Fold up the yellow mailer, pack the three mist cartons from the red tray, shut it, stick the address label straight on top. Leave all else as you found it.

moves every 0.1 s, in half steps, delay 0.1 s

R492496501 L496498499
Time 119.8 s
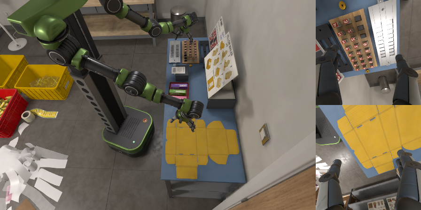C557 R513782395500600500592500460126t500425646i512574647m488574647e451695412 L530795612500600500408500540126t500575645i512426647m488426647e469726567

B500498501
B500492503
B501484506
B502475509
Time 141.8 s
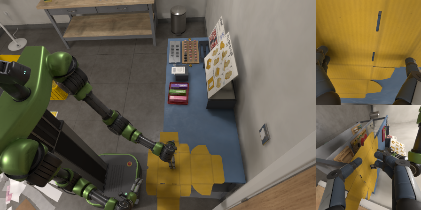C557 R443819317533537587513407535028t500477645i512522647m488522647e350778315 L496835367513599501506499600126t500593634i512409635m488408635e414766391

L500516500
L497510493
L495510486502502500500
L494506484
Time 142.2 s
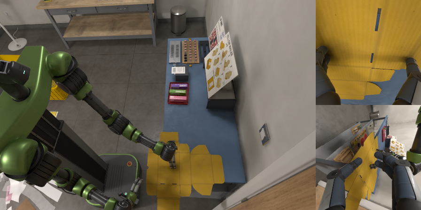C557 R443819318533537587513407535028t500477645i512522647m488522647e350778315 L496837367512599499505500600126t500594633i512408635m488408635e415765392

L493492486
L494478492t500498501
L495476497i500499500
hold
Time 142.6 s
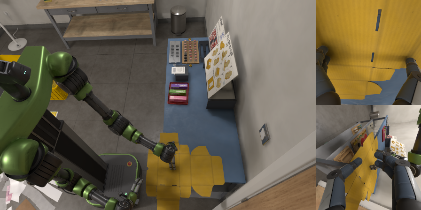C557 R443820317533537587513407535028t500477645i512522647m488522647e350778314 L496835365512599499506500600126t500593634i512409635m488408635e415765391

hold
hold
L500498502t500501500
hold
hold
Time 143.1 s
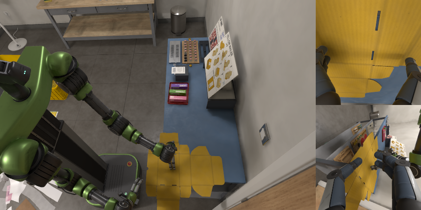C557 R443819317533537587513407535028t500477645i512522647m488522647e350778315 L496834365512599500506499600126t500593634i512408635m488408635e414765391

L500496500500500498500t500495504i500504503m500504504
L500494500502500499500t500486509i500512508m500512509
L500492498t500485510i500512509m500512509
R500502502498500501500 L500492498502498500500t500487508i500512508m500514508
R502516511495500503500 L500492498500498500500t500495503i500506503m500507504
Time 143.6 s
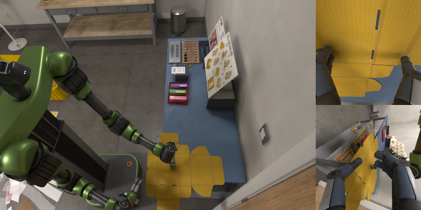C557 R443819317533537587513407535028t500477645i512522647m488522647e350778315 L496833365512599501506498600126t500583641i512416641m488416641e415765390

R504532519491500504500 L498494500t500498501i500503501m500503501
R504544528489500504500 Lt500494502i500505502m500504502
R503548530489500504500 Lt500499500i500502501m500502501
R502552525491500504500 L498502501t500496502m500502501
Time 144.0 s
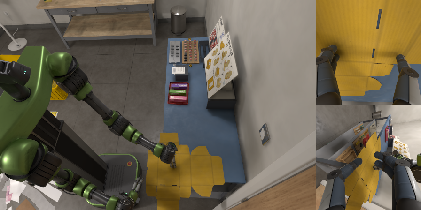C557 R444824320532541585515409538028t500477645i512522647m488522647e350778314 L496832364512599501505498600126t500576645i512423645m488424645e415765390

R502554519493500503500 L498506501t500502499i500501501
R501556515493500503500 L498512501t500501500
R503552515494500501500 L498514501
R514536520 L498514501
